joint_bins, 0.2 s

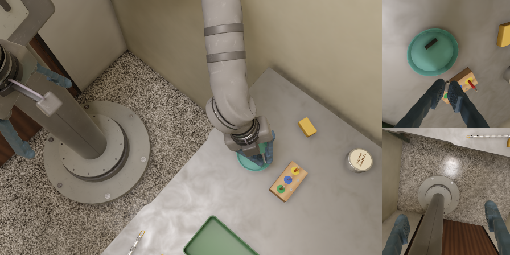R joints 113 34 -76 124 -102 124 -138, 327 -94 1173, 0 0 -100, 18 -98 0, 124. L joints 100 17 -126 78 -118 59 1, 707 122 880, 44 5 -90, 70 60 38, 6. Camera 666 -147 1736, -17 27 -95, 86 51 -1

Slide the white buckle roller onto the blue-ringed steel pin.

128 128 128 128 128 128 128 255 130 120 122 114 141 123 45 13
